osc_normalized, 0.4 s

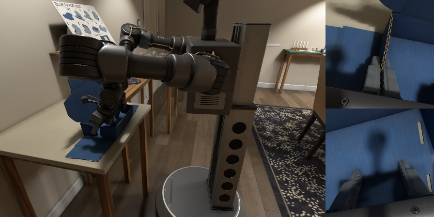R 485 36 777, 25 -3 -97, -12 -99 0, 59. L 521 186 799, 48 -7 -87, -14 -99 0, 2. Base. Camera 173 867 1242, 7 -90 -43, -100 -8 1

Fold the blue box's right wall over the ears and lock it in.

[-0.039, -0.066, 0.318, -0.001, -0.021, 0.030, 0.35, 0.000, 0.000, 0.000, 0.000, 0.000, 0.000, 0.98, 0.001, 0.000, -0.001]
